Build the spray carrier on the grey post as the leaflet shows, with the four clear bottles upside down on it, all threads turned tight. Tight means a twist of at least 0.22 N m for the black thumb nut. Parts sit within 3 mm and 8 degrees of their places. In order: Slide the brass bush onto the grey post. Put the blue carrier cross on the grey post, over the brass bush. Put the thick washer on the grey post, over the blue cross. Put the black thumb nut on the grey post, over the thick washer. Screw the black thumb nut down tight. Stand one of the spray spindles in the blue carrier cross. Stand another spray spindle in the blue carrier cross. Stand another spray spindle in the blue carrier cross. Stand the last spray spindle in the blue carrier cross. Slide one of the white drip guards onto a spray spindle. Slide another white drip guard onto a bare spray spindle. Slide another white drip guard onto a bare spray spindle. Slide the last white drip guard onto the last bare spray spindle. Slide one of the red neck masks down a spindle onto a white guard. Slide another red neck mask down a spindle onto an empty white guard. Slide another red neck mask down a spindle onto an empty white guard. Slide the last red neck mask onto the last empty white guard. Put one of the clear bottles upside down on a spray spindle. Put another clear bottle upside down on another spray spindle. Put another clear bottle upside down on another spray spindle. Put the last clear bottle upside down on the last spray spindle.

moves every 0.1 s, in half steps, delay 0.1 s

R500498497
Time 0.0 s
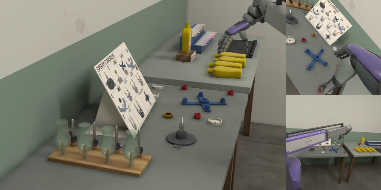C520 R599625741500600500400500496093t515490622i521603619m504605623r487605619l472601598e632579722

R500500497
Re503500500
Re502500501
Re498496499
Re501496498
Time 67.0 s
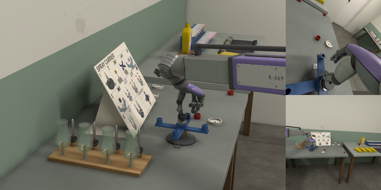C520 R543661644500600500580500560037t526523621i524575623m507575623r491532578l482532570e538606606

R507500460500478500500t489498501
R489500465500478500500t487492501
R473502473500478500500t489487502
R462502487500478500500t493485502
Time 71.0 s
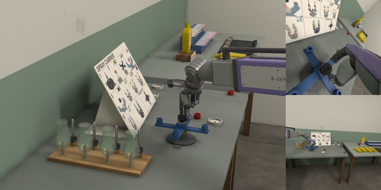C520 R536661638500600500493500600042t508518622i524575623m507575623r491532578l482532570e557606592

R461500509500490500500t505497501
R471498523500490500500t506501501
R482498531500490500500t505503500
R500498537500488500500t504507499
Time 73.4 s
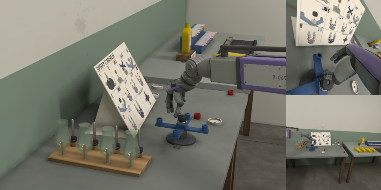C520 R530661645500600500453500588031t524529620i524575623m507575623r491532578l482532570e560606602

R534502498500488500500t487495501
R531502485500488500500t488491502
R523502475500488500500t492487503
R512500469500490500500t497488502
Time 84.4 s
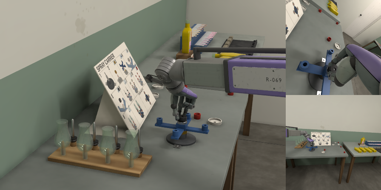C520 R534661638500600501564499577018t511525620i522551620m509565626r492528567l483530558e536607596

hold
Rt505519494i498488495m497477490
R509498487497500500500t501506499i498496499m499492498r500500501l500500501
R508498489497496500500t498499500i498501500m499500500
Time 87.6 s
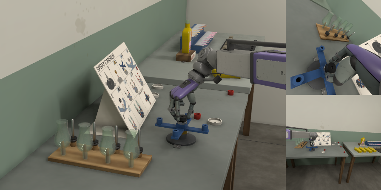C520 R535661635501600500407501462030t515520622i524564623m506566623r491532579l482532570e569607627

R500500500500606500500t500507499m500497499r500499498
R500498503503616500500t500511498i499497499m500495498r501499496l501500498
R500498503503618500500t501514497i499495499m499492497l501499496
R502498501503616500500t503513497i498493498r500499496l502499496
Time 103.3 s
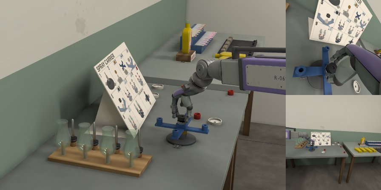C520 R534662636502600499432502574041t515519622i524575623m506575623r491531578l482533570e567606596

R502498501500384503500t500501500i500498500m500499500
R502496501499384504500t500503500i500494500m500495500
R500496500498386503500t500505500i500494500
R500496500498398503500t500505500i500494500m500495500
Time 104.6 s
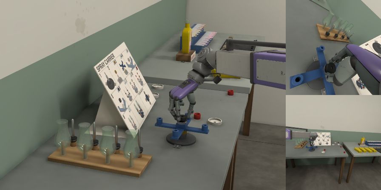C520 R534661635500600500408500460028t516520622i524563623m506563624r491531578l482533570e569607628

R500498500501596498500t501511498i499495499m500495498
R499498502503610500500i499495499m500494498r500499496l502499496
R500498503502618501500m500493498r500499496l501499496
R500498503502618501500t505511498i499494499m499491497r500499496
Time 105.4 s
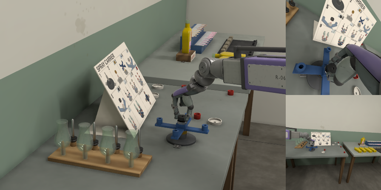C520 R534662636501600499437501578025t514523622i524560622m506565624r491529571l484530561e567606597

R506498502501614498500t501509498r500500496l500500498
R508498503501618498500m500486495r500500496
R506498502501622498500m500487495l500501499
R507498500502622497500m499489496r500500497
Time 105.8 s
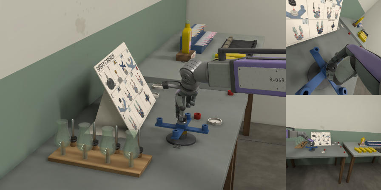C520 R534661636499600499505501600024t516524621i524560622m506567624r492528567l483530557e553606590

R510498497500622497500r500500497
R509498494500622497500t500507499i499499500m498488496
R508500493498622499500m499485494
R505500494498620499500t501507498m500488496
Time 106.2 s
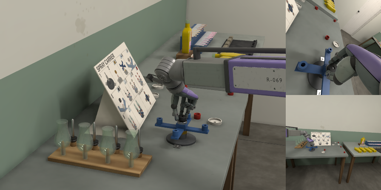C520 R535661637500600501581500559023t517526621i524560622m506567624r492528565l483531556e531607602

R504500491496608499500t500501500i500499500m499495499r500500499
R503498490496588499500t500498500i500501500m499500500r500500501l500500501
R499498492496556499500i500501500m499501500r500500501l500500501
R496500495497526500500t500499500r499500500l501500500
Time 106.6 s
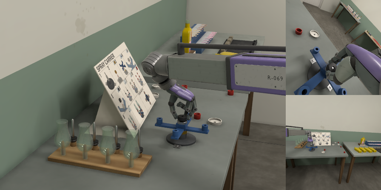C520 R536661637500600501600500502025t516524622i525562623m506568624r492528565l483531556e525607614

Ri500500499m500500499r500500499l500500499
Rt500497500i499501499m500501499
Rt500494500i499508499m500506498r500501503l500500502
Rt499494500i499512499m500507498r500500505l500500509
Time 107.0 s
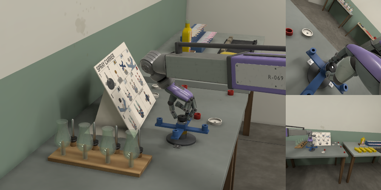C520 R536661637501600501600499491029t516523622i525564623m506571624r492528565l483531556e524608617

R500500497497496500500t499497500i499512498m500505499r500502509l500500506
R501498498499474502500t499500500i498508499m500501500l499501509
R502498501499444502500i499502500r500502505l500500503
R500498500500412500500i500498501m500498500r500502504l500501506
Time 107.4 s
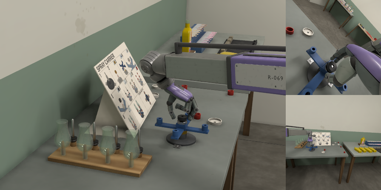C520 R535662636501600500600499496043t516519622i524577622m506577623r492530573l483531563e524608615

R498500499500392500500l500501505
R498498499500380500500
R500498500500376500500t500501500m500499500
R498498499502376501500t500504500i500497500m500496500
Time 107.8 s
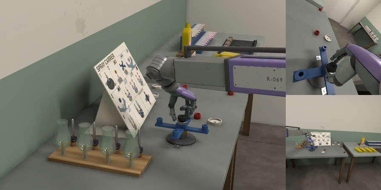C520 R535662637501600499582500557041t515519622i524575623m506575623r492532578l482532569e531607600

R500498497500378503500i500496500m500495500
R500498497500392503500t500504500m500495500
R500498497502408501500t499504500i500497500m500495500
R500498500502442501500t499500500i500497500m500495500
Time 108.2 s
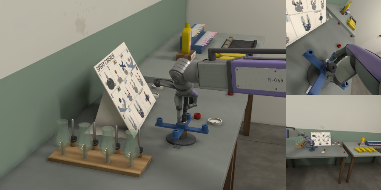C520 R534662636501600499510501600033t516523622i524571623m506570623r492532578l482532570e553606590

Rt499499500i500497500m500495500
Ri500497500m500495500
Rt500499500i500497500m501500500
Ri500497500m500501500
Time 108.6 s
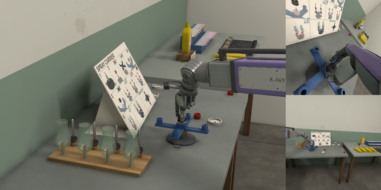C520 R534661637501600500492500600030t515522622i524568623m506566623r492532578l482532570e556606590

Ri500497500
Ri500497500
R500500497i500496500
hold
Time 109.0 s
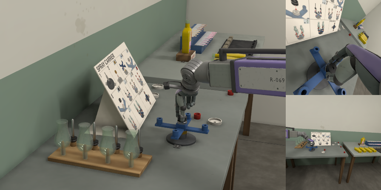C520 R534661636501600500492500600029t515522622i524564623m506567623r492532578l482532570e556606590

Ri500496500
Rt500506499i499498500m500496499
Rt502521494i498491498m500489496r500499497l501500498
Rt504534487i497484495m499482492r500499496l501499496
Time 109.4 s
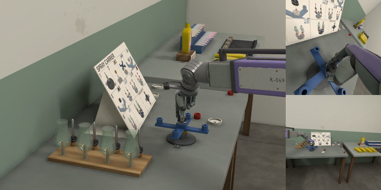C520 R534662636501600500492500600026t515523622i524562623m506567623r492532578l482532570e556606590

Rt503526491i498487496m499485494l502499496
Rt503527491i498486496m499484494r500499496l501499496
R502498501500510500500t503530488i498485495m500482493r500499496l501500496
R502498501500530500500t504533486i497483495m500481492r500499496l501499496
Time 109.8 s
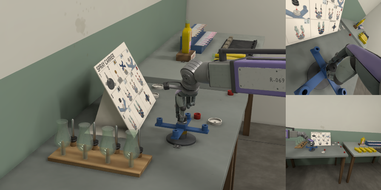C520 R534662636501600500493500600023t515526622i524560622m505566623r492530573l483531564e555606590

R503498500500550500500t505537482i496481493m500479490r500499496l501500496
R503498500500560500500i496482494r500499496l501500496
R506498499500562500500t509537483i497483494m498478490r500499496
R506498499501562498500t512536483m497477489r500499496l500500497
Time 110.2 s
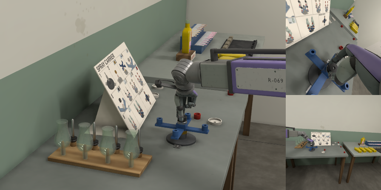C520 R534662637500600500523500597022t508526621i523559622m509567623r492529569l484531560e549607590

R508498499501564498500t516537483m497475489r500499496
R510498497500564500500t519537482i498487495m498475488r500500496
R511498495498554499500t521537482m494474488
R512498494498532499500t511538481i497485494m492468485r500500497
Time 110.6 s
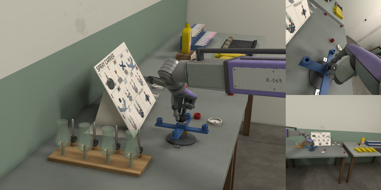C520 R533662637500600501559500581016t514530621i524554621m512567623r492528565l483531557e539607593

Rt505537482i496484493m492472489
Rt496525487m493473489
Rt496520489
Ri499482493
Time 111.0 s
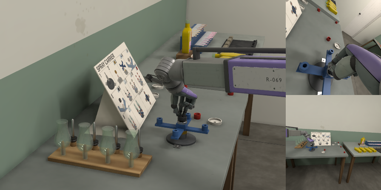C520 R534662639500600501565499576000t524549615i520555621m509563624r492528564l483531557e536607596

R509500482498500499500t496508495i501488495m497483492r499501502l500500502
R506500482497496500500t493488503i502503500m500498497r499500503l500501508
Rt490473507i503519502m500510499r499501509l499501512
R505500484497496500500t489468508i503521502m500512499l500501508
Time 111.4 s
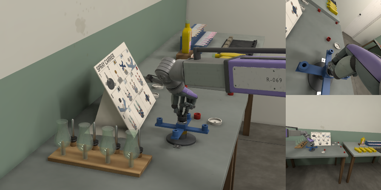C520 R534662638500600501564499577000t526550614i521557621m507565624r492529568l483531560e537607596

R504500488498478499500t485463508i502519501m500512499
R503504490498454499500t483459507i501507500m500506499r500501503l500501502
R503508490498424499500t481457506i500501500m500501500r500501503l500501502
R503510490498402499500t479459503l500501502
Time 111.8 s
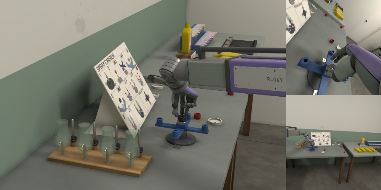C520 R534662637500600500542500591047t515514622i524576623m506577622r492530576l482532567e543607592

R501500496500390500500t495496500r500501502l500501504
R500498497499388502500t504513501m500499500
R500498497499386502500t507519501l500500502
R501496498500388503500t506513500l500500501
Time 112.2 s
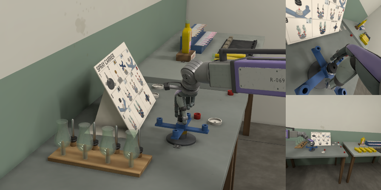C520 R534662636501600499480501598050t511511622i524576623m506575623r492531578l482533570e556607590

R503496500500388503500
R502496501500388503500
R502498501500386503500
R500498500500386503500t500496500i500499500m500499500
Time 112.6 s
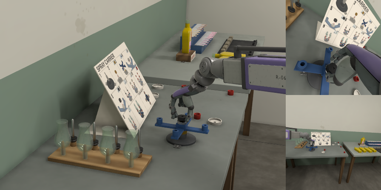C520 R534662636502600499420502560040t515520622i524576623m506575623r492531578l482532570e569606599

R501496498499386504500t500499500i500495500m500495500
R501496498498386503500t500501500
R503496500498398503500t500504500i500495500m500495500
R502498501499414502500t500505500i500495500m500495500
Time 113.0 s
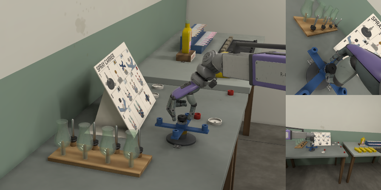C520 R534662635501600500401501490037t515519622i524571623m506571623r492531578l482532570e572607617

R502498501499444502500t500505500i500495500m500495500
R500498500499472502500t500499500i500494500m500495500
Ri500494500m500495500
Ri500494499m500495500
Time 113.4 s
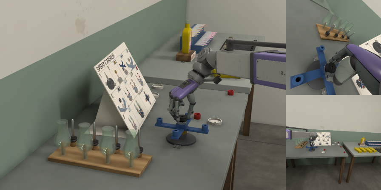C520 R535662635500600500409500459030t516520622i524565623m506565623r492531578l482532570e569607628

Ri500494499m500495500
R500498500500510500500t499503500i499500500m500499500
R500498500501536498500t500508499i499499500m500498499r500500499l501500500
R500498500501566498500t500513497i499497499m500496497r500499496l501499497
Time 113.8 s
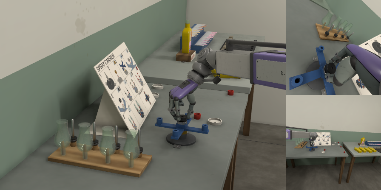C520 R534662635500600499407500462029t516519622i524562623m507563623r492531578l482532570e569607628

R500498500502594501500t501515497i499494499m499494497l502499496
R499498502502610501500t502513497r500499496
R499498502503620500500i499494499m499492498r500499496l502500496
R499498502503618500500t507513498m500490497r500499496l501499496
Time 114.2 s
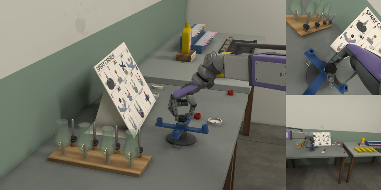C520 R534662636501600499403501523026t511522622i524562623m506563623r492530575l483531566e573607614

R498498499503614500500t509513497i499493498m500493497r500499496
R500498497503612500500t513513498m500492497r500499496l501499496
R501498498503610500500i498495499r500499496l501500496
R503498502503610500500
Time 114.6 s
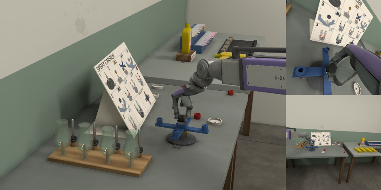C520 R534662636501600499444501583024t515523622i524559622m507565624r492529570l483530561e567606596

R506500502501614498500t500508498r500499496l500500498
R510500503501618498500i500499500r500500496l500500498
R510498500502620497500t496504499m498486495
R510498500501620496500t497504499m498487495r500500497l500501499
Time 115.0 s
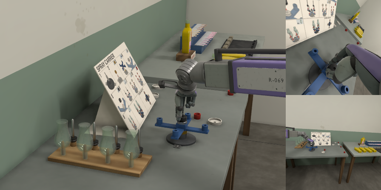C520 R533662637499600500515501599019t519529621i523558622m508566624r492528566l483530558e552606590

R510498497498622496500m498488495r500500497
R512500494498624496500
R510500493498624496500t502506498i499501500
R507498490497620498500t500504499i499499500m499488496
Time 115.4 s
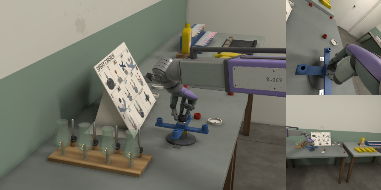C520 R535662638499600501581500559021t517527621i524559622m507568624r492528564l483531557e534607598

R504498491497606498500t500502500i500499500m499495499r500500499
R504498488496590499500t500499500i501500500m500499500r500500501
R502498487496558499500t500499500i500502500m500499500
R501498488496528499500t500499500m500500499
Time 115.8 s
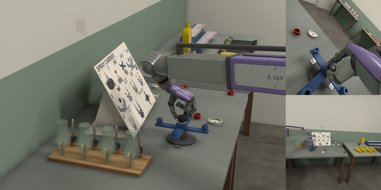C520 R535662637500600502600500497024t517526621i525561623m507570625r492528565l483531557e525608614

R499498492t499499500i499499500m500500499
Rt499497500i498500500m500501499r500500499
Rt499493500i498505500m500505499r500500503l500500502
Rt499491500i498512499m499507498l500500508
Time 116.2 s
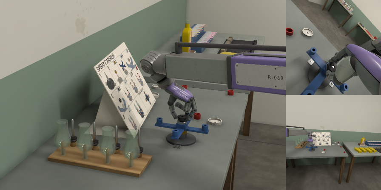C520 R535662637500600501600500491031t516523621i525565623m507573624r492528566l483531557e524608617

Rt499494500i498514498m499505498r499502509l500500505
R501498496498490499500t499498500i497512497m500501499l500501508
R504498498498476499500t499501500i499505499m500498500r499501505l499501505
R504498498500464500500t499502500i500499501r499502505l499501507
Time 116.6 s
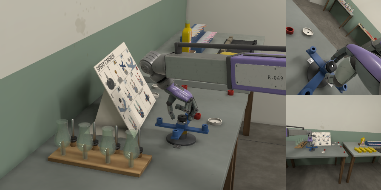C520 R535662636501600500600499495045t515518621i523578621m506577623r492530574l483531564e524608616

R504498498499458502500i501496501r500501503l500501502
R501500498499434502500i501497501l500501502
R500500500500406500500l500501502
R498498499500384500500r500500501l500500503
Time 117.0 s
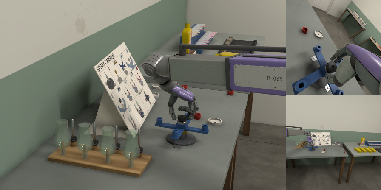C520 R535662636500600499595500530041t515519621i523576622m506575623r491531577l482532568e526607609

R498496499500378500500m500499500
R498498499502376501500t500503500i500497500m500495500
R498498499502376501500t500504500
R500498497502390501500i500496500m500495500
